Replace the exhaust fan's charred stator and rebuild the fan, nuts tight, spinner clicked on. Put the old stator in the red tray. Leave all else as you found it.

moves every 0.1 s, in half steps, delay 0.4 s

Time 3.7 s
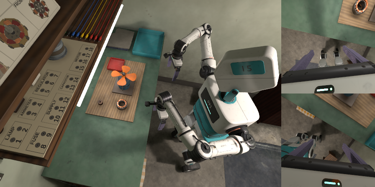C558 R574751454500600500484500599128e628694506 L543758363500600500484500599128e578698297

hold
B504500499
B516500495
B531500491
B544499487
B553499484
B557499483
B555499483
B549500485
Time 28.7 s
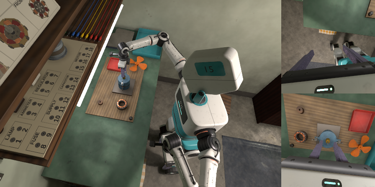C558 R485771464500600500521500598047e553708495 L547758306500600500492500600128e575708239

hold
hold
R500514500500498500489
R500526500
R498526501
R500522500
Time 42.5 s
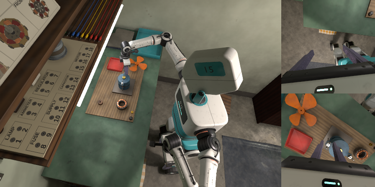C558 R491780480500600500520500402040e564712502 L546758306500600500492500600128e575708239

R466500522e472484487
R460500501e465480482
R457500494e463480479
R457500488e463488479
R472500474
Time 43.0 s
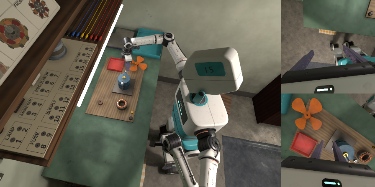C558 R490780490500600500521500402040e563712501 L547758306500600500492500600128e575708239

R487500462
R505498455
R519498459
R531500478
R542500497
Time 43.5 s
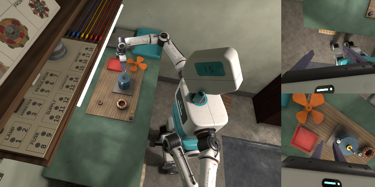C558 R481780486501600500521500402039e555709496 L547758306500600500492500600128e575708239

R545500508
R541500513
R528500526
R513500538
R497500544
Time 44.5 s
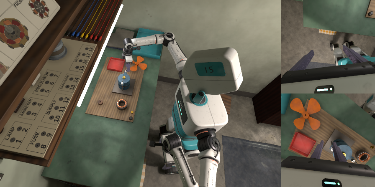C558 R492780488500600500521500402040e565713502 L547758306500600500492500600128e575708239

R472502474
R486500460
R505498455
R520498461
R531498478
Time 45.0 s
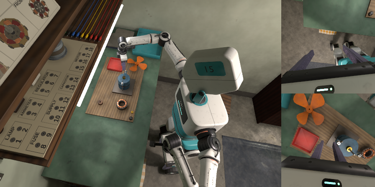C558 R482780488501600500521500402040e555709497 L546758306500600500492500600128e575708239

R540500496
R545500508
R542500515
R528500526
R513500538
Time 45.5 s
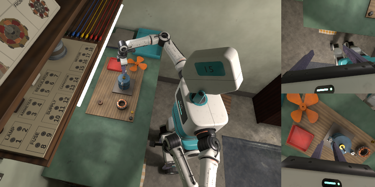C558 R485779480500600500521500402040e559710499 L546758306500600500492500600128e575708239

R494500543
R480500539
R468500523
R460502504e465482482
R457500494e460480478
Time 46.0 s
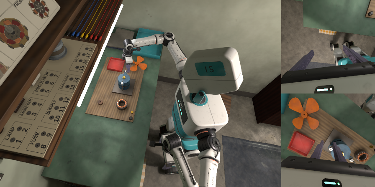C558 R493779486500600500521500402041e566713502 L547758306500600500492500600128e575708239

R456500487e461482477
R470500473e471490483
R487498462
R506498457
R519498459
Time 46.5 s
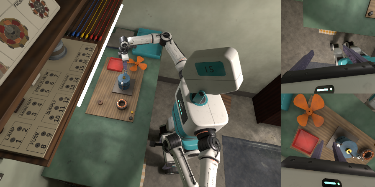C558 R483779489501600500521500402040e556709497 L547758306500600500492500600128e575708239

R532500477
R540500496
R543500506
R542500515
R528500526
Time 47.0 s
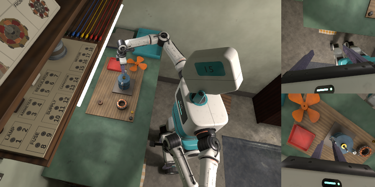C558 R483779480500600501521501402039e557709498 L546758306500600500492500600128e575708239

R513500538
R495500545
R481500541
R466500522
R458500503
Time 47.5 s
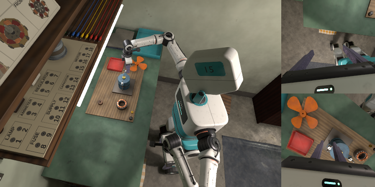C558 R493779484500600500521500402040e566713503 L547758306500600500492500600128e575708239

R455500492e460480478
R457500488
R472500474
R487500462
R503498456
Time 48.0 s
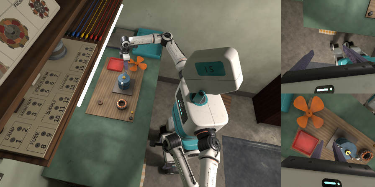C558 R486779490501600500521499402040e559710499 L547758306500600500492500600128e575708239

R519498459
R532500477
R537500496
R526500497
R511502494
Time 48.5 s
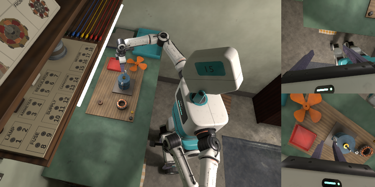C558 R482779481500600500521500402040e556708497 L547758306500600500492500600128e575708239

R502502493
hold
hold
hold
R500500500500500500460
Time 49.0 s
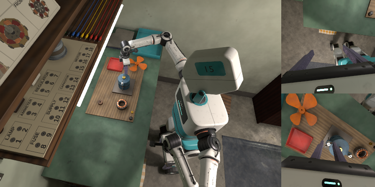C558 R488779479500600500521500402040e560710500 L547758306500600500492500600128e575708239

hold
hold
hold
hold
hold
R500500500500476500500
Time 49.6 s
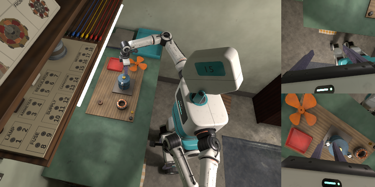C558 R488779479500600500521500402028e560710500 L547758306500600500492500600128e575708239

R500500500500432500500
R500498500500426500500e499496498
R500496500500462500500
R500494500500490500500
hold
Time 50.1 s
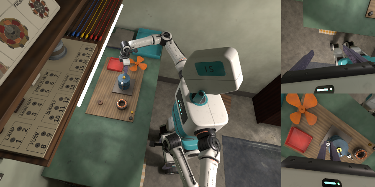C558 R488779479500600500535500406015e560710500 L547758306500600500492500600128e575708239

hold
hold
R500490500
R500480500
R503476500
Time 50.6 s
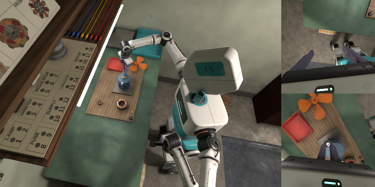C558 R488778479500600500558500419015e560709500 L547758306500600500492500600128e575708239

R510480502
R525490508
R541504513
R562518520
R574532522
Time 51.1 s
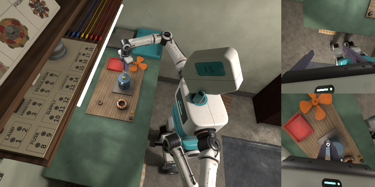C558 R489774479500600500558500419015e561709500 L547758306500600500492500600128e575708239

R577548523499500498500
R574560522
R567572520
R557582516
R540588512
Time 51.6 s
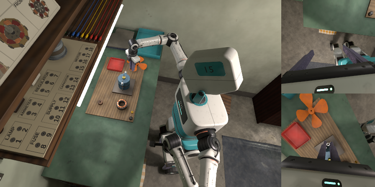C558 R506781484499600500558500419015e578719506 L547758306500600500492500600128e575708239

R526586507
R514572504
R506556501
R500538500
R500522500
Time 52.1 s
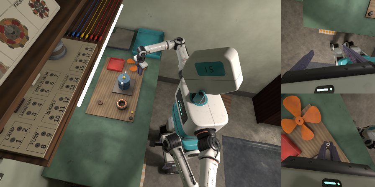C558 R519803488500600500558500419015e591728508 L547758306500600500492500600128e575708239

R500510500
hold
hold
hold
R500502500500500500521
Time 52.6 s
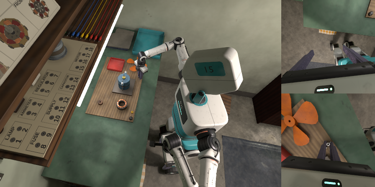C558 R520812488500600500558500419015e590727508 L547758306500600500492500600128e575708239

hold
hold
hold
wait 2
R500492500
R500476500
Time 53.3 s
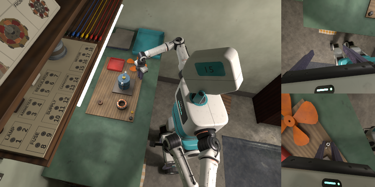C558 R520812489500600500558500419036e590727508 L547758306500600500492500600128e575708239

R500456500500496500500
R499436498500490500500
R496422495500484500500
R492412493500476500500
R487408487500468500500
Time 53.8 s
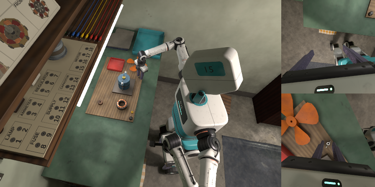C558 R520807489500600500559500419036e592728508 L547758306500600500492500600128e575708239

R481414479500466497500
R474422474500466497500
R471430470500466500500
R467440465500466500500
R460448460500466500500
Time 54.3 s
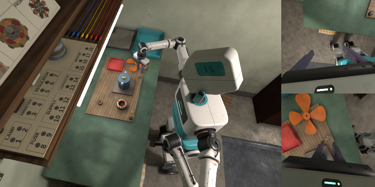C558 R517784486500600500577500436036e589725508 L547758306500600500492500600128e575708239

R454458455500466500500
R452468449500466500500
R449478446500466500500
R444488443500466500500
R440498438500466500500e431466465
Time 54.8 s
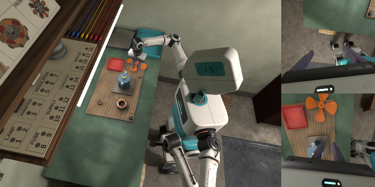C558 R507767475500600500594500465036e574717505 L547758306500600500492500600128e575708239

R437506438500466500500e433470461
R440516441498468501500e438480460
R446526446498472501500
R459528458500480503500
R477526475500488503500
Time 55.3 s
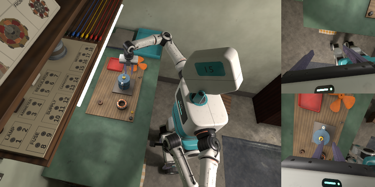C558 R492765459501600500600499497036e555708496 L547758306500600500492500600128e575708239

R490518490
R495508497498498501500
R499504498
R500502500500500500500
hold
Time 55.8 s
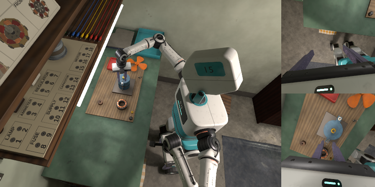C558 R482771449500600500599500514036e545707490 L547758306500600500492500600128e575708239

hold
R502508499500498500500
R502518499500494500500
R502528499
R502532499500498500500
R500528500
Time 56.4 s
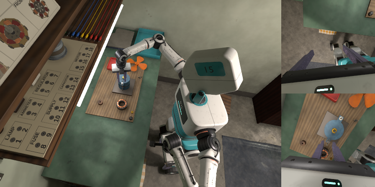C558 R482772449500600500599500514036e545708490 L547758306500600500492500600128e575708239

R500518500
R500510500
hold
hold
R500500500
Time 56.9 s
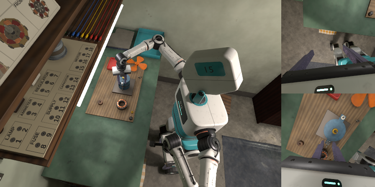C558 R482779449500600500599500517036e545710490 L547758306500600500492500600128e575708239

hold
hold
hold
R500500500500500500464
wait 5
R500500500500478500500
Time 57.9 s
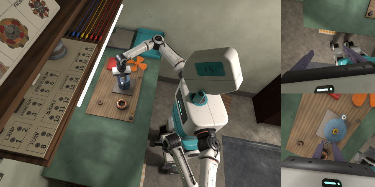C558 R482780449500600500599500517016e545710490 L547758306500600500492500600128e575708239

R500500500500442500500
R500500500500418500500
R500500500500408500500e500498500
R500500500500408500500
R500500500500408500500
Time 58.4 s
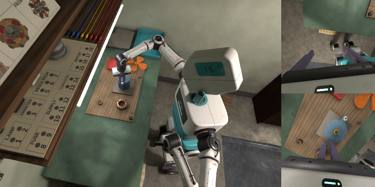C558 R482780449500600500593500536015e545711490 L547758306500600500492500600128e575708239

R500500500500408500500
R500500500500410500500
R500500500500430500500
R500500500500466500500
Re503492500
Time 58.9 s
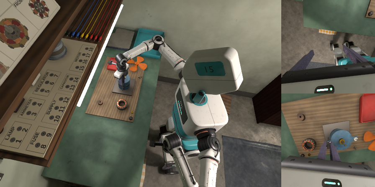C558 R482780449500600500532500595015e545712490 L547758306500600500492500600128e575708239

hold
hold
hold
R500500500500500500525
hold
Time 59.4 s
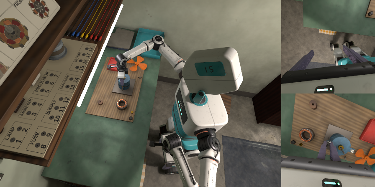C558 R482780449500600500501500600015e545711490 L547758306500600500492500600128e575708239

hold
hold
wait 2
R489500496
R473498491
R467498481
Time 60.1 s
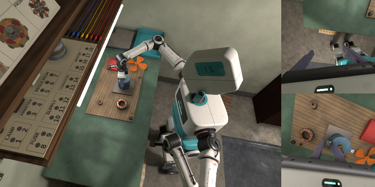C558 R482780449500600500501500600040e545711490 L547758306500600500492500600128e575708239

R474500467
R487500459
R503498456
R518498462
R534500478
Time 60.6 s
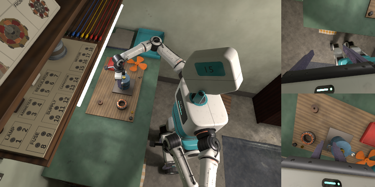C558 R477780445501600500501500600040e539711485 L547758306500600500492500600128e575708239

R542500495
R546500499
R540500512
R527498527
R513500541
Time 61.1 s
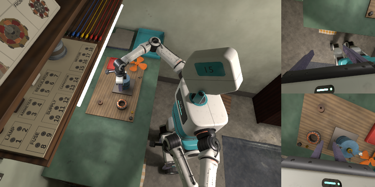C558 R482780437500600500501500600040e540710486 L546758306500600500492500600128e575708239

R496500547
R482500538
R466500522
R457500507e477492480
R454500501e473488476
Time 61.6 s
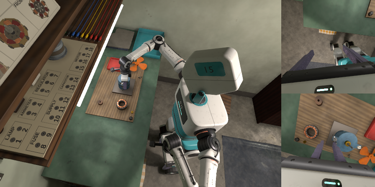C558 R488780445500600500500500600039e547712492 L547758306500600500492500600128e575708239

R460500488
R473500470
R487500459
R503500456
R520500464
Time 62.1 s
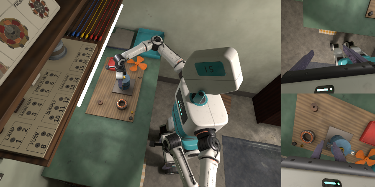C558 R478780447501600500501500600040e541710487 L547758306500600500492500600128e575708239

R534500478
R542498495
R546498499
R542500510
R528500529
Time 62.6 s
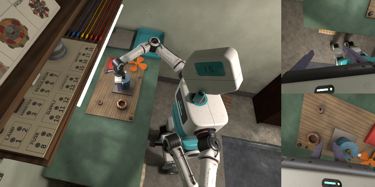C558 R480780438500600501501499600040e539710484 L546758306500600500492500600128e575708239

R513500541
R497500544
R482500538
R466502522
R457500507
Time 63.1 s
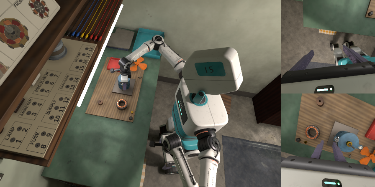C558 R488779442500600500500500600039e546711491 L547758306500600500492500600128e575708239

R454500501
R460500488e472492474
R473500473e473488473
R487498459
R502498455
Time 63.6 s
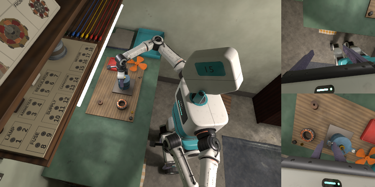C558 R480779447501600500501500600040e542712488 L547758306500600500492500600128e575708239

R518500462
R535500480
R542498495
R546498499
R542500510
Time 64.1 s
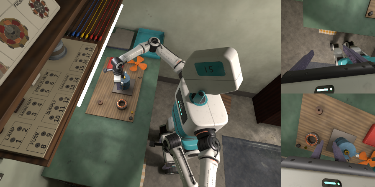C558 R478779438500600500501500600040e538710483 L546758306500600500492500600128e575708239

R527500527
R513500541
R498500545
R482502538
R465502520
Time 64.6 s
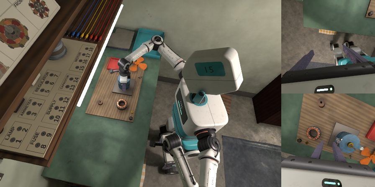C558 R488779440500600500501500600039e545711490 L547758306500600500492500600128e575708239

R457500507
R454500501
R462500487
R475500472e473486473
R487498459e480488478
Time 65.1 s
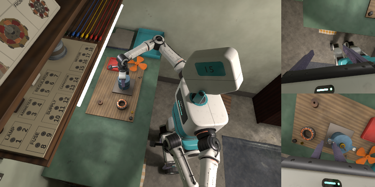C558 R482779447501600500501500600040e544712490 L547758306500600500492500600128e575708239

R502498455
R518498462
R534500478
R542500495
R546500499
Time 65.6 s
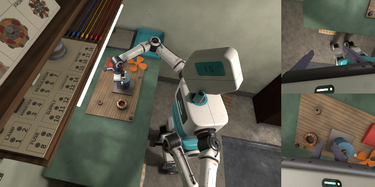C558 R477779440500600500501500600040e538710483 L547758306500600500492500600128e575708239

R540500512
R528500529
R513500541
R497500544
R482500538
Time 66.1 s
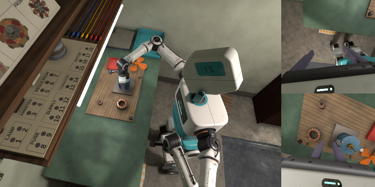C558 R487779438499600500501500600040e543710488 L547758306500600500492500600128e575708239

R466500522
R468500511
R483502508
R496502508
R501500504
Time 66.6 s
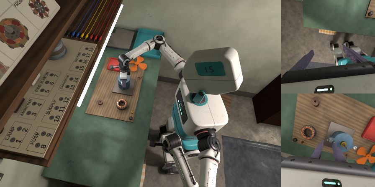C558 R484779447500600500501500600040e546711491 L547758306500600500492500600128e575708239

hold
hold
R500500500500500500460
hold
hold
